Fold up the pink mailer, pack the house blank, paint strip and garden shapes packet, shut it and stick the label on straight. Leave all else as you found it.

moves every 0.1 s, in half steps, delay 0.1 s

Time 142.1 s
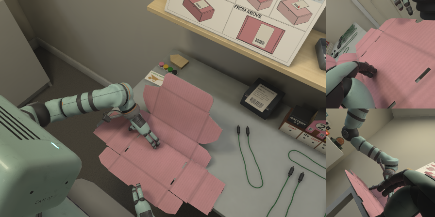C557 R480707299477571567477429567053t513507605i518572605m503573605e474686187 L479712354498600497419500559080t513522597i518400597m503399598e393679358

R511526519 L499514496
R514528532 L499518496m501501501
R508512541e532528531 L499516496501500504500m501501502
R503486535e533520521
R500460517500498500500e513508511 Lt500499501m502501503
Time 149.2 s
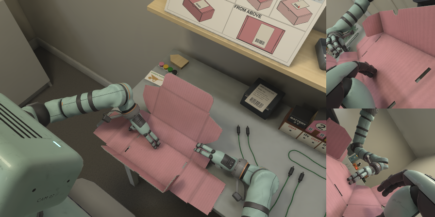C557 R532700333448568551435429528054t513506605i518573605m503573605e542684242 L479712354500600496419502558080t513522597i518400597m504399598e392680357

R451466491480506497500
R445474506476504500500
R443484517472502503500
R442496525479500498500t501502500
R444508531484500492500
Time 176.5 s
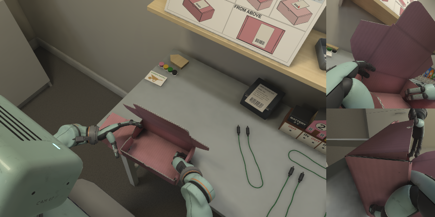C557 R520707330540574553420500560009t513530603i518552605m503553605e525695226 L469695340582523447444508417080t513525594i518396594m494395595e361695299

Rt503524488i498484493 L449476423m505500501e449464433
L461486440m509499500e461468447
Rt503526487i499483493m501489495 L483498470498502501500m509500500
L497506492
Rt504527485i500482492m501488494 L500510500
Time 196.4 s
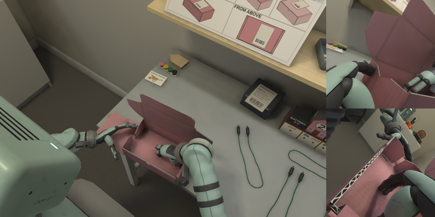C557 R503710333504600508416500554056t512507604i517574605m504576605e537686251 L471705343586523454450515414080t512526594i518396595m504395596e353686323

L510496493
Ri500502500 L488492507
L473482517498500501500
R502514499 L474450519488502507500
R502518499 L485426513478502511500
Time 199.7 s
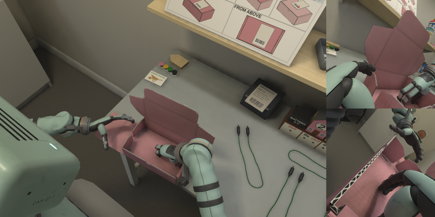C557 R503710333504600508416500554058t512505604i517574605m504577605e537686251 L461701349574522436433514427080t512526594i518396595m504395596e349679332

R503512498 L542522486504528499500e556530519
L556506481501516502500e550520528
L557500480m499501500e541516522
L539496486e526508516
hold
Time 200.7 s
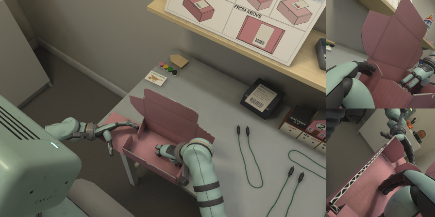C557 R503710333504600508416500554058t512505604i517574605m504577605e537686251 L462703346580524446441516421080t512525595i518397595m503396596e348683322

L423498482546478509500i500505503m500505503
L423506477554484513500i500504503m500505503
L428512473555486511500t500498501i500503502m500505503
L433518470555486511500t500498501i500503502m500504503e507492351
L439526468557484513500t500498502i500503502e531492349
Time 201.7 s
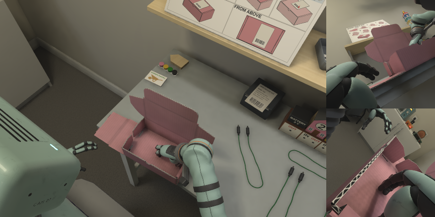C557 R503710333505600508416500554058t512505604i517574605m504577605e537686251 L432720335577560522453576454080t512512601i518409602m503407602e361680258

L513554508551486512500t500505499i500496499m500497500e571526488
L510532507530492508500e534516502
L504510502511498505500e507506502
L501500502
hold
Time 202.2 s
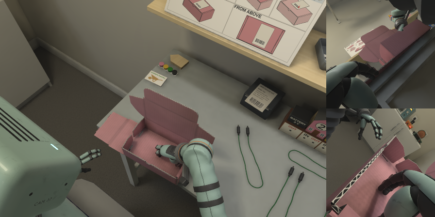C557 R503710333504600508416500554058t512505604i517575605m504577605e537686251 L433728337571557542451582471080t512516600i518406601m503404602e371684256

hold
hold
hold
L500498503
hold
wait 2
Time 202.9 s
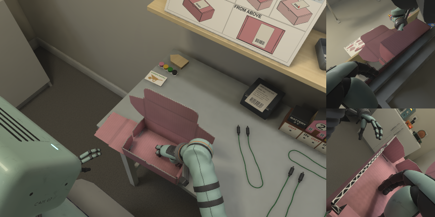C557 R503710333504600508416500554058t512505604i517575605m504577605e537686251 L433728337571557541451582471080t512516600i518405601m503404602e370684257

L515504517e494510519
L526506533e493520538
L531502539e497522537
L528492534e500518530
L517472523e492506513
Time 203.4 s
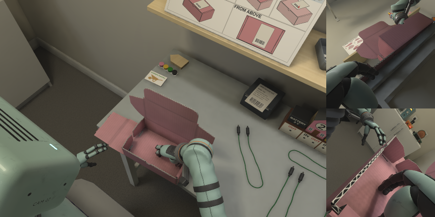C557 R503710333504600508416500554058t512505604i517574605m504577605e537686251 L439728344571557541451582471080t512516600i518405601m503404602e369688264

L504452512t501496502i500502501m500504502e478492501
L499438508500508500500t500495502i500501501m500502501
L504426512502524499500t500485504i500507503m500505501
L514414527508552501500t500475504i500515504m500508501
L527404540518578504500t501473503i500517504m500509501
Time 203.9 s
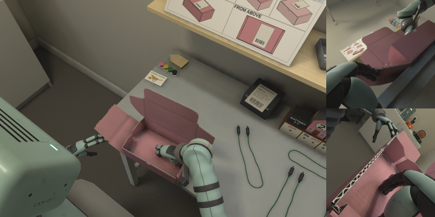C557 R504710332505600508416500554057t512506604i517575605m504577605e537686251 L441711348578557527445582484077t512503604i517413604m504412604e353686279

L557404550530592510500t501471501i500520504m500513502e448484764
L585412552538594514500t501477500i500516503m500514500
L600432531535570514500t499515499i500496499m500501500
L602450504530544510500t499521498i500489497m500498499
L586470492522526506500i500490497
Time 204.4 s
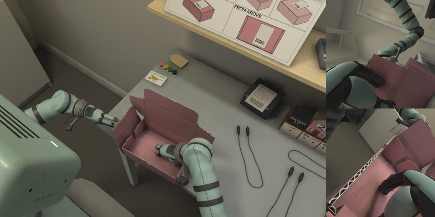C557 R503710333504600508416499554058t513505604i518574605m504577605e537686251 L462691357575565489447570547053t513491606i518426607m504423605e356681338

Ri500503500 L562490494515516504500t500509499i500494499
L545508497508508501500t500503500i500499500m500499500
L532520496507502500500t500499500i500501500m500501500
L525524494511498502500t500492500i500506500m500503500
L523522491518494507500t501483499i500513500m500506500
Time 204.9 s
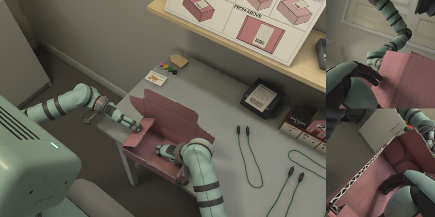C557 R503710333504600508416500554058t512505604i517574605m504577605e537686251 L474694356573568490449563558061t512497605i518422605m504423605e367683345

L523520491524490509500t502473497i499519500m500509500
L521518492525488511500t502471494i499522498m500512499
L514510495516492508500t500511500i500496500m500498500
Lt501517500i501490499
Lt501520501i501486500
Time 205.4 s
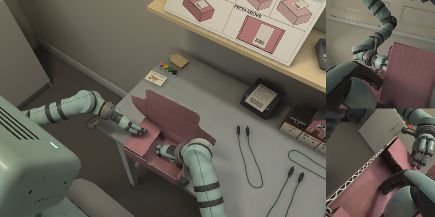C557 R504710333504600508416499554061t513502604i517574605m504577605e537686251 L478698355568573506441550564048t513490604i517430605m504429605e368683346

Lt500509500i501492499
Lt500501500i501495500
Lt500497500i501498500
L499498498t500497500i501500500
Li501502500
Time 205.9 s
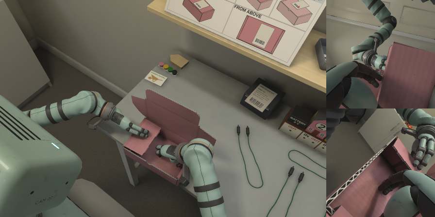C557 R504710333504600508416499554061t513502604i517574605m504577605e537686251 L478698355568573506441550564060t513497605i518421605m504426605e368683346

Li501503500
Li501504501
Li501504501
Li501504501
Li500504500
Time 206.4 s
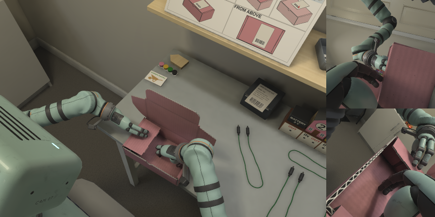C557 R504710333504600508416499554061t513502604i517574605m504577605e537686251 L478698355568573506441550563058t513496605i518424605m504426605e368683346

hold
Li500503500
hold
Lt500499500i500502500m500501500
L507504500508496504500t500496500i500503500
L516512498518494511500t500493500i500505500m500503500
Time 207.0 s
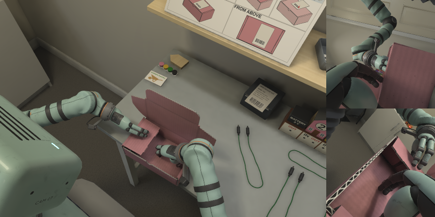C557 R504710333504600508416499554061t513502604i517574605m504577605e537686251 L478698355568573507441549564056t513495605i518426605m504427605e368683346

L517514500523490515500t500493500i499506500
L510514500526486516500t500494500i500506500m500503500
L506516501525484514500t500494500i500506500m500504500
L504516502525482514500t500494500
L500516503524482512500t501494500i500505500m500503500
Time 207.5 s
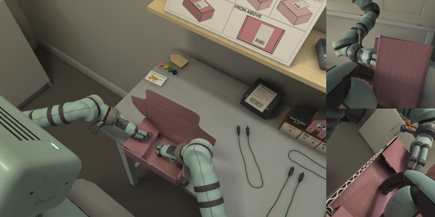C557 R504710333504600508416499554061t513502604i517574605m504577605e537686251 L480703355555577531428526564045t512489605i518431605m504431605e370684346

L498514504521484509500i500506500m500503500
L498512507519486509500t501494499i500507499m500504499
L496512505517484510500t500494499i500508499m500505499
L498508504515476511500t500492498i500508499m500505499
L499504506512464513500t500492499i500508500m500504500
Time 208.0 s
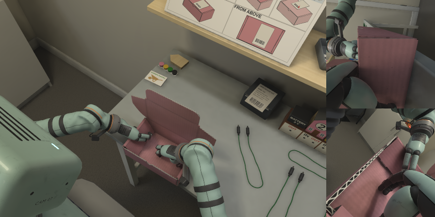C557 R504710333504600508416499554061t513502604i517575605m504577605e537686251 L479706357541575552417507555031t513481604i518437605m504437604e374691337

L498502507505468511500t500492499i500508499m500504500
L498498504t500493499i500508499m500504500
L498498504t501493498i499511498m500505499
Lt501492498i499513498m500506499
Lt501492498i499513497
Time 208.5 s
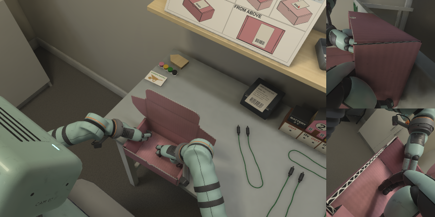C557 R504710333504600508416499554061t513503604i517575605m504577605e537686251 L478707358528575560409501541021t513474603i518439605m504440605e378694332

Lt501491498i499513497m500506499
Lt501490497i499514497
hold
Lt501488496i500515496m500506498
hold
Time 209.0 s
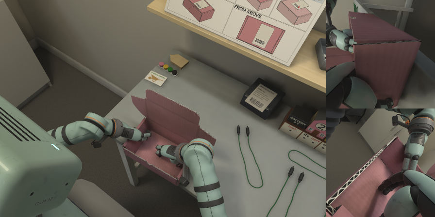C557 R504710333504600508416499554061t512502604i517575605m504577605e537686251 L478707358529575560409501542019t513473603i517441605m504442605e378694332

Lt501487496i499516496m500507498
Lt501486495i499516495
Lt501485494
Lt502481493i499518495m500509498
hold
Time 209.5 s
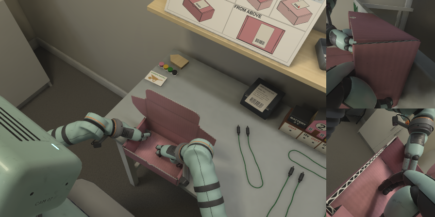C557 R504710333504600508416499554061t513502604i517575605m504577605e537686251 L478707358528574561409501541014t513472602i518444604m504444604e378694332

Lt502479492i499517495m500508498
Lt502478490i500515494m500508497
Lt502477489i500514494m500507497
Lt503476489i500513495m500507498
hold
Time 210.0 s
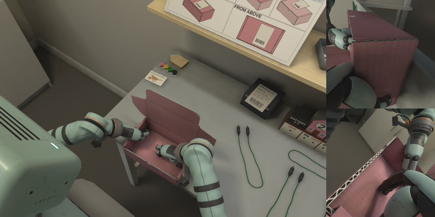C557 R504710333504600508416499554061t513502604i517574605m504577605e537686251 L478707359527574561409500540004t513468602i518452603m503450603e378694332

L503504498t502479490i499512495
L503514498t501483492i499509496m501505498
L503520498500500500500t501486494i499507497m501504498
L504526499t503488496i499505498m501503499
L503524500t504488496i499505498
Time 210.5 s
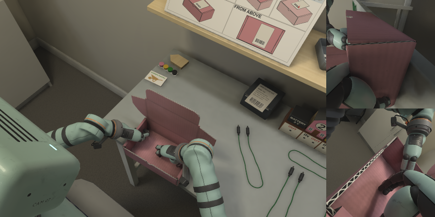C557 R504710332504600508416499554061t512502604i517574605m504577605e537686251 L478708358527575561408501540005t510470602i518453603m504451603e378695331

L504522502t504489497m500502500
R500506500 Li500504499m500501500
R500498500 Lt505489497i500503499
R500490500 L502508503t505489497
R500484500t500501500i501500500m500499500 L502494503t505490497
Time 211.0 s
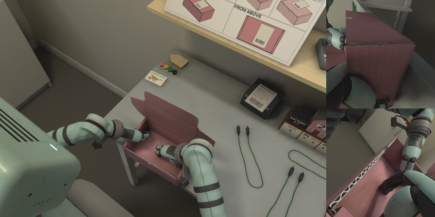C557 R504709332505600508416500554062t513502604i518576605m504577605e537686251 L478709358526576559408500540005t509470603i517453603m504451604e378695332

R500486500t500499500i500501500m500501500 L502490503
R499492498 Lt503492498
R498494497 Lt502496499i500502499m500501499
hold
hold
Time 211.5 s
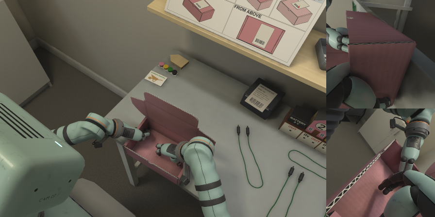C557 R504708333505600508416500554063t512501604i518577605m504578605e538685252 L478708359527574561409500540006t510470603i517452604m504450604e378695332

Lt502494499i500504500m500502500
B502500500
Li500504499 B511500500
Li500504498m500503499 B526500500
B541500500
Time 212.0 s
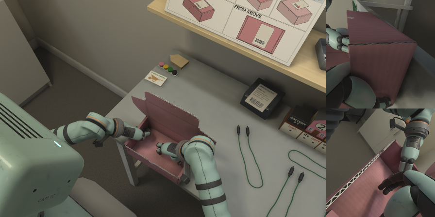C557 R506707336505600508416500554063t513501604i518577605m504578605e541685256 L481707362528574562409500541006t511470604i518452604m504450605e381694336

B550500500
Lt501493498 B552500500
B548500500
B538500500
Lt501492497i499505499m500503499 B524500500
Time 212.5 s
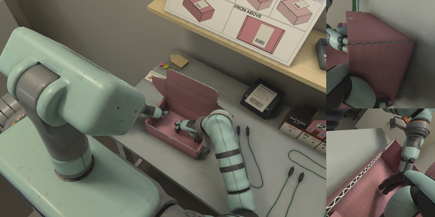C557 R523708359504600507416500554063t513501604i518577605m504578605e556685277 L497708385527575560409500541006t511470604i518452604m504451605e396694357

Lt501490497
Li499507498m500504499
Lt501493498i500505498m500503499
Lt501494498i500504498
Lt501493498m500502499
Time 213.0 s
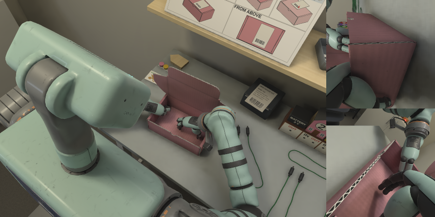C557 R523707359505600508416500554063t513501604i518577605m504578605e557685278 L497707385527574561409500540005t510470604i517453604m504451605e397694358

hold
hold
hold
hold
hold
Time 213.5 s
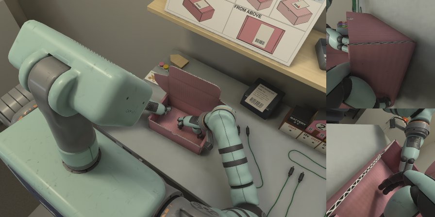C557 R523708359505600508416500554063t513501604i518577605m504578605e557685279 L498708386527575561409500541006t510470604i517453604m504451605e397694359

R503506500506498495500 L500492500t500496498i500502499m500501499
R504514502516496491500 L501486502t500499500i500501500m500501500
R504516502519496489500 L500482500t500501500i500499500m500499500
R503516500516496488500 L498476497t500501500i500498500m500498500
R503514500i500500501 L496462491t500502500i500498500m500498500
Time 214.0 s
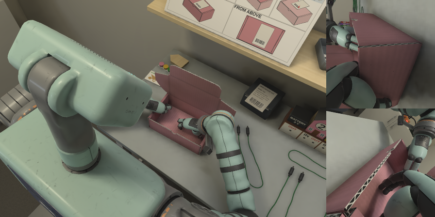C557 R524710360511597520414499551064t513501604i517578605m504578605e554688275 L498704386527574561409500541009t510472604i518451604m504450605e398694360

R504514502502500496500 L495452489498502501500t500502500i500497500m500497500
Ri501500501 L495456494492506506500t501507500i500493500m500493500
L496462498484512509500t502512500i500487501m500488500
L496462498480516510500t502517500i500482501m500484500
L498464497478516511500t502518500i500480500m500482500
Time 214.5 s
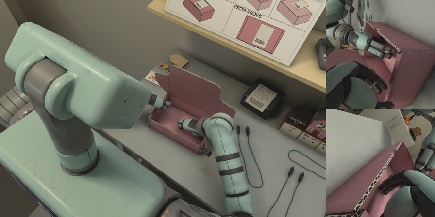C557 R524710360511597522414498551064t513501604i517577605m504578605e554689274 L496693383528581551412500548033t511483604i518438605m504437605e401689370

Ri501501500 L498464497479510513500t501516500i500483500m500484500
L499466498479504513500i500490500e523470545
L500468500481500511500t500506500
Rt500500501 L494466502479498508500
Ri501501501 L471454514464496494500
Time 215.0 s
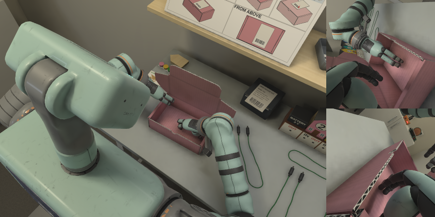C557 R524710360511597522414498551064t513501604i518577605m504578605e554689274 L495684382521592533414501551065t512500604i518422605m504422605e405680383

Rt499500501 L447440529449492478500e434488494
L444434538444488471500e431498481
Rt499500500 L453432544443486470500e449500481
L469432550443486470500e469502485
L484432549443486470500e490506490
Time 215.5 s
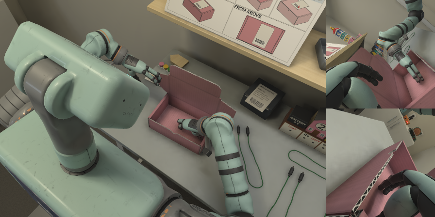C557 R524710360511597522414498551063t513501605i518577606m504578605e554689274 L483667390543589489416545530066t512500604i518422605m504421605e391678380

Rt499500499i501502499 L500436544442486468500
L516444538444486467500
L535458521445486469500
L553476498449486471500
Ri501502500 L569502472475492476500
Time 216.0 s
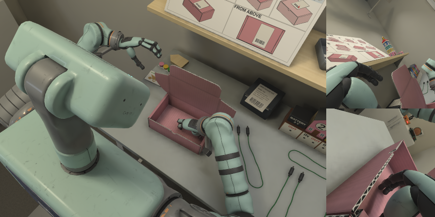C557 R524710361511597522414498551064t513500604i518577605m504578605e554689274 L490653396569558456432573489066t512500604i518422605m504421605e399685376

Rt499501500 L575520457505496484500e567544456
L562520462516498488500e556532464
L538514474517500490500e536520471
L527512480517500490500
Ri501501501 L525512484519500489500t500497500i500503500m500503500
